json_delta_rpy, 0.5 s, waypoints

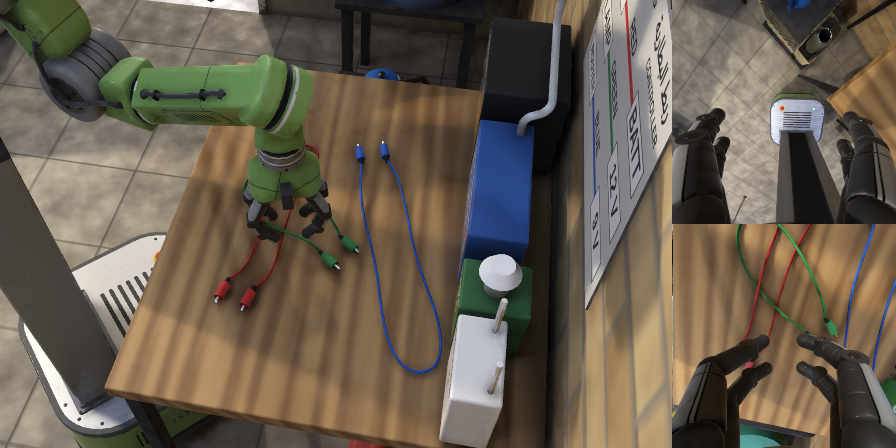R 222 -430 94, 3 4 -100, 90 -44 0, 29, tips 18 -23 147, 18 22 146, -18 22 146, -18 -22 146. L 370 117 138, 0 0 -100, 0 -100 0, 126, tips 18 74 147, 18 -74 147, -18 -74 147, -18 74 147. Base. Camera -70 -1006 934, 33 51 -80, 83 -56 -1

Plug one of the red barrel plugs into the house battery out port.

{"right": {"position": {"x": -65.6, "y": -12.7, "z": -28.2}, "rotation": {"roll": 0.2, "pitch": 0.2, "yaw": -27.4}, "thumb": {"thumb_x": 0.0, "thumb_y": -0.2, "thumb_z": 0.0}, "index": {"index_x": 0.0, "index_y": 0.3, "index_z": 0.1}, "middle": {"middle_x": 0.0, "middle_y": 0.3, "middle_z": 0.1}, "ring": {"ring_x": 0.0, "ring_y": -0.3, "ring_z": 0.1}}, "left": {"position": {"x": -0.1, "y": 0.1, "z": 0.0}, "rotation": {"roll": 0.0, "pitch": -0.1, "yaw": 0.0}}, "base": {"forward": -0.2, "left": 0.1, "turn_left": 0.0}}
